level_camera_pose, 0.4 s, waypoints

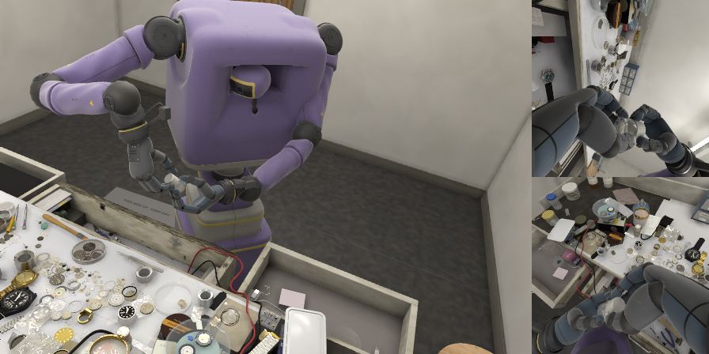R -143 538 740, 58 72 38, -16 56 -81, 21, tips 17 17 106, 26 53 107, 7 54 107. L -120 566 757, -77 -63 -14, 39 -63 68, 22, tips 17 -20 105, 26 -57 106, 7 -57 106. Camera 720, 8 56 83, 99 -14 0
R464634435558572538484556419021t500500500i500500500m500500500 L470642439423437486539437568022t500500500i500500500m500500500

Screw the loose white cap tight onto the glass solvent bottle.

R464635435558572538484556419002t502530490i500482491m500490496 L470642439423438487539437567006t503480494i500514494m500507498
